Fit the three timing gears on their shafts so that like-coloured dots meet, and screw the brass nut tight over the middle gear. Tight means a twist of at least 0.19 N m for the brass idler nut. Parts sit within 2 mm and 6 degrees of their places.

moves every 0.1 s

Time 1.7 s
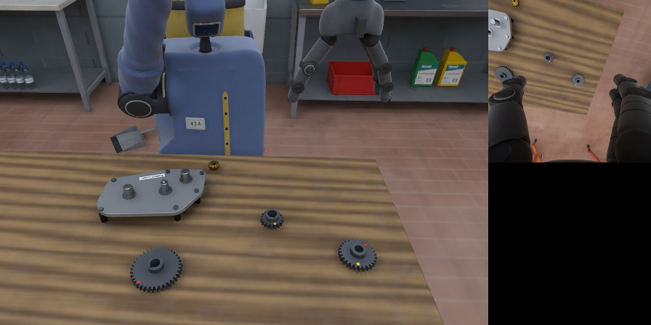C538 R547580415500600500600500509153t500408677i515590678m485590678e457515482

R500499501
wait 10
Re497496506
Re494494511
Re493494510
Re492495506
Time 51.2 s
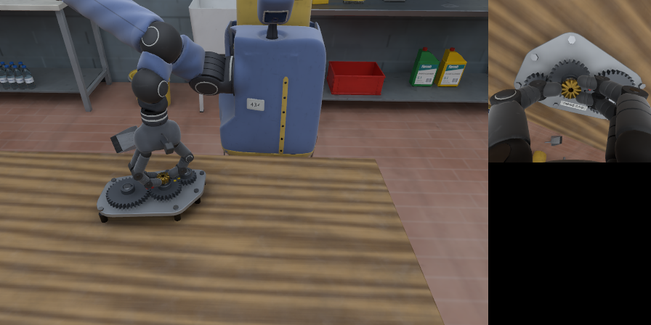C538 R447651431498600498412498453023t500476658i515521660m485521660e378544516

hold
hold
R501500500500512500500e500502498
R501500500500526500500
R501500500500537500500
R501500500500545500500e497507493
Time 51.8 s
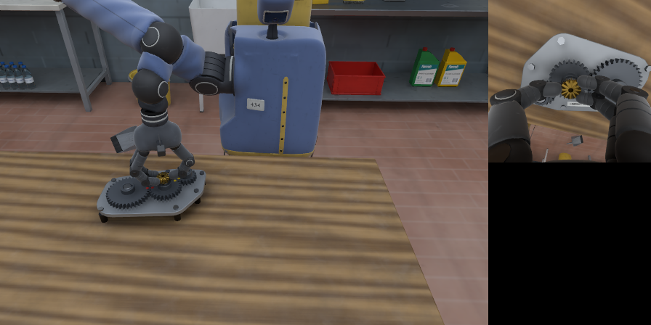C538 R447651431498600499401498484023t500476657i515521660m485521660e378545515

R501499500500549500500
R501499500500550500500e496508493
R500499500500550500500
R500499500500549500500e496508495
R500499500500549500500
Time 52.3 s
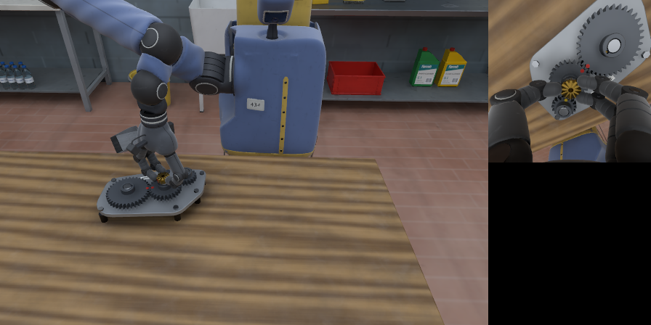C538 R447651431498600501427498569023t500476658i515521660m485521660e376548512

R500499500500549500500t500508497i500491495e494509495
R500499500500549499500
R500499500500549500500e493509497
R500499500501549500500
R500499501501549500500e494509498
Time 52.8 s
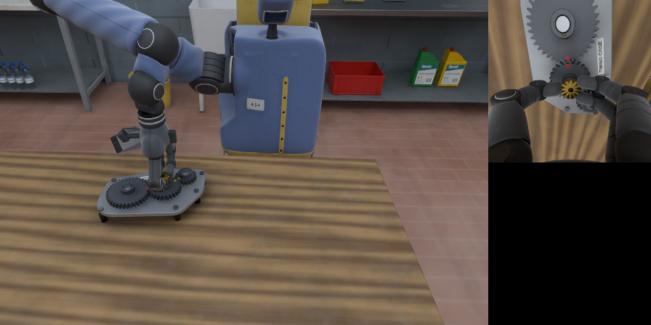C538 R447651430500600502501498600023t500476658i515521659m485521660e373553510

R500499501500549500500
R500498501500548500500e493508499
R500498501500547500500
R500499501500546500500e493508499
R500499501500545499500e497501504
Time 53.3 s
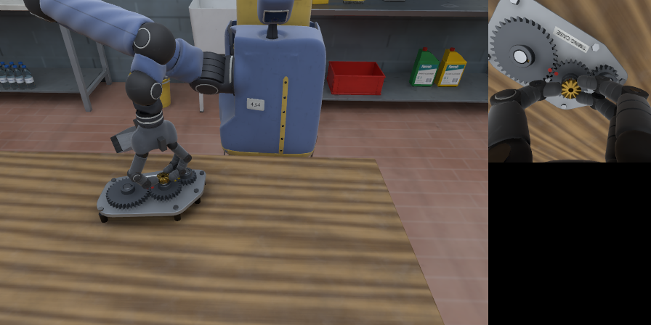C538 R447651431501600501584498555023t500476658i515521659m485521660e370557510

R501498501500545499500e501494508
R501498501501545500500
R501498501501545500500e495505501
R501498501500546499500
R501498502500547499500e494507501
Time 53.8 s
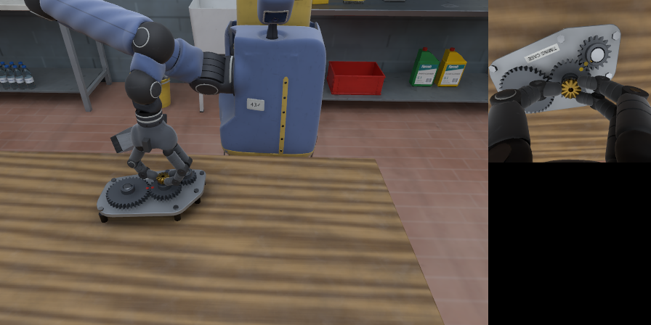C538 R447651431502600500596498473023t500476658i515521659m485521660e369556511

R501498501500546500500
R501498501500546500500e497504499
R501498501500546499500e502494505
R501498501500545499500e504491506
R502498501500546500500
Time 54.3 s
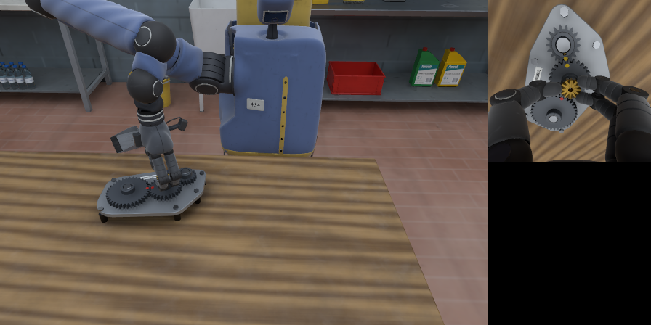C538 R447651431501600498543498410023t500476658i515521659m485521660e370555512

R501498501500546500500e498504498
R502498501500541499500e503494504
R502498501499534499500e506489507
R501498501499522500500
hold
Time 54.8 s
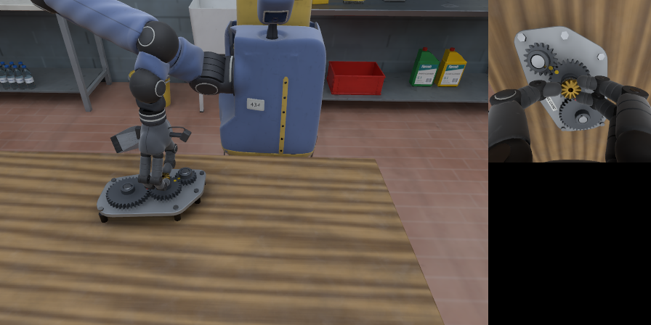C538 R447651431500600498477498403023t500476658i515521659m485521660e372552513

hold
R501498501500498500500t500508497i500492496
R501498501500496500500t500503499i500496498m500496498
R501498501500493500500t500499500i500501500m500501500
R501498501500490500500t500498500i500502500m500502500
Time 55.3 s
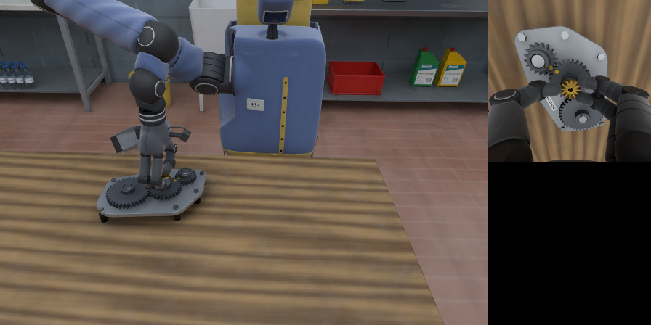C538 R447651431500600498481498402025t500475658i515522660m485522660e372552513

R501498501500482500500t500497500i500503500m500503500
R501499500500474500500t500496500i500503500m500504500e500498503
R501499500500464500500i500503500
R501498501500456501500t500499500i500503500m500504500e502496503
R500499500500452501500
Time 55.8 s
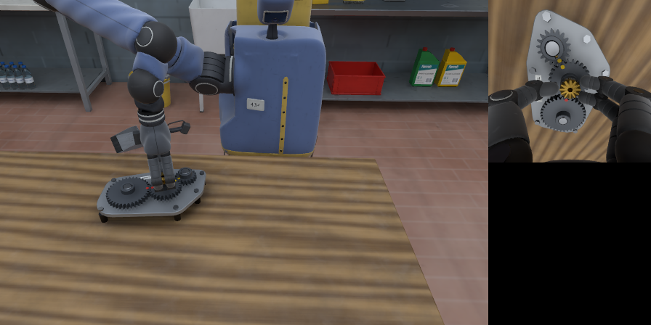C538 R447651431501600499536499407034t500470658i515526660m485527660e373550514

R501498500500452501500e503495502
R501499500500452500500t500500501i500501500
R501498501500452501500e505493502
R501499501500452501500
R502498501500452501500e507492502
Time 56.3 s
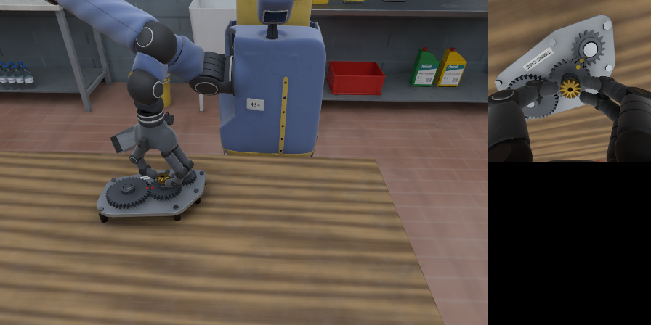C538 R447651431501600500592499462035t500471659i515528660m485528660e376546515

R501499500500452501500
R502498500500452501500e506493503
R501499501500452500500
R501498501500452500500e504493504
R501499501499452500500
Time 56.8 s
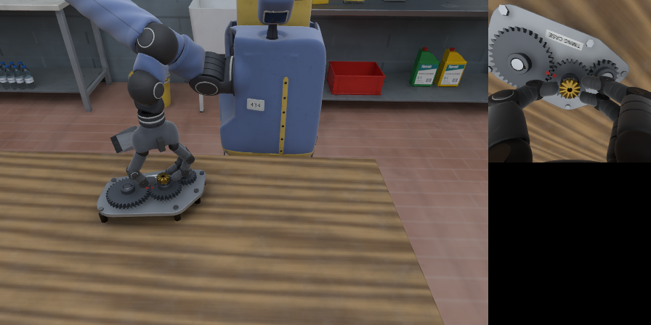C538 R447651431500600501583499556035t500471659i515528660m485528660e379542517

R502498501499451500500e505493504
R501499501500452500500
R501498501500452501500e506493504
R501499501499452500500
R501498501499452500500e506493505
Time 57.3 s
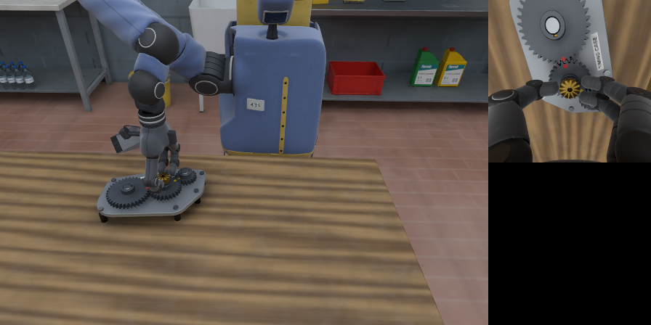C538 R447651431500600500506500600035t500471659i515528660m485528660e383538519

R501498501500452500500
R502498501500452500500e508492503
R501499500499452500500
R501499501499452500500e507492504
R501499501499452500500
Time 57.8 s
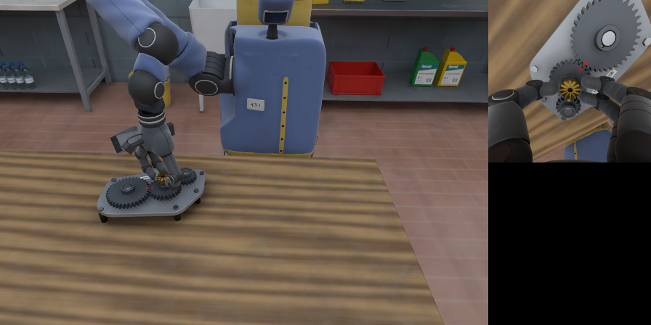C538 R447651431500600500426500567035t500471659i515528660m485528660e387533522

R501498501500452500500
R501498501500452500500e509492504
R501499501499452500500
R501499501499452500500e503497502
R501498501500452501500e499501499
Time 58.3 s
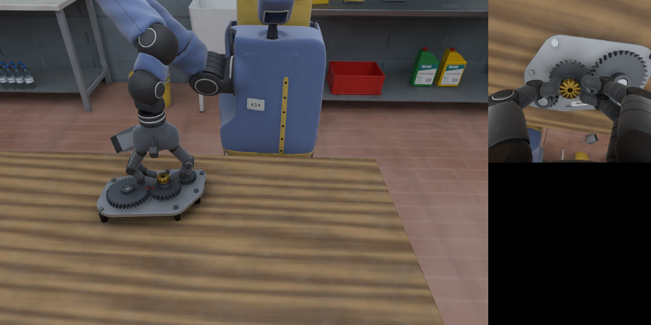C538 R447651431500600500401500483035t500471659i515528660m485528660e392529524

R501498501500452501500
R501499501500457500500e490509496
R501498501500465500500e476521490
R500499501500477500500e477522489
hold
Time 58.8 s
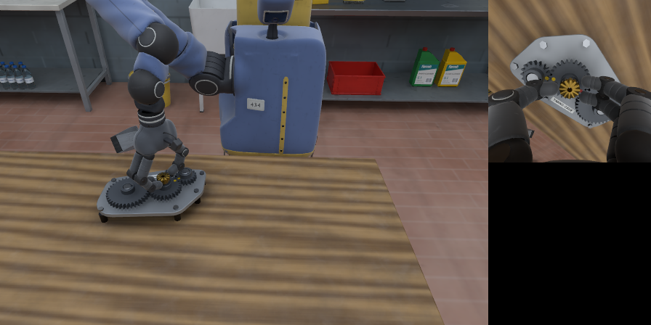C538 R447651431500600500436500423035t500471659i515528660m485528660e386535521

hold
hold
R501499500500500500500
Rt500506500i500495500m500495500
R501499501500502500500e494507497
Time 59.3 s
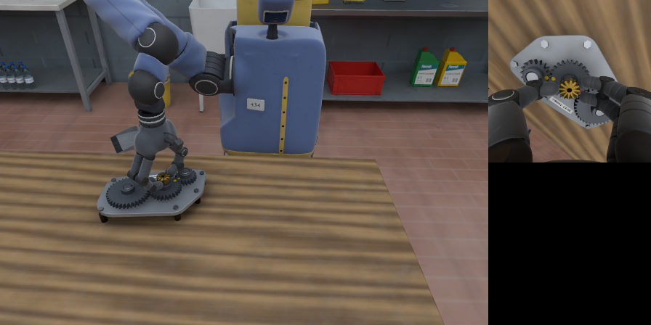C538 R447651431500600500437500422033t500472659i515527660m485527660e385535521

R501498501500505500500t500500499i500495500m500495500e490510495
R501499500500506500500t500498499i500495500m500495500e489511494
R501499500500505500500i500495500m500495500e490511494
R501499501500505500500i500495500m500495500e490512494
R501498501500506501500t500502500i500501500m500499500e490513493
